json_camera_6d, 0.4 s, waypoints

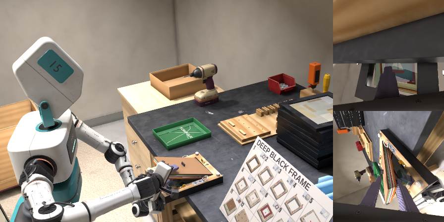R 21 233 1468, 35 -4 94, -43 88 20, 40. L 26 276 1543, 54 -59 -60, -17 -77 61, 0. Base. Camera 1872, -8 -89 -45
{"right": {"position": [0.021, 0.233, 1.468], "rotation": [0.833, 0.468, -0.295, -0.427, 0.883, 0.196], "gripper": 0.040}, "left": {"position": [0.026, 0.276, 1.543], "rotation": [0.827, 0.228, 0.514, -0.167, -0.773, 0.612], "gripper": 0.000}, "base": [0.000, 0.000, 0.000]}

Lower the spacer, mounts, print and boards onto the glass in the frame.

{"right": {"position": [0.017, 0.232, 1.462], "rotation": [0.781, 0.553, -0.289, -0.548, 0.830, 0.106], "gripper": 0.040}, "left": {"position": [0.028, 0.272, 1.541], "rotation": [0.827, 0.229, 0.514, -0.167, -0.772, 0.613], "gripper": 0.000}, "base": [0.000, 0.000, 0.000]}
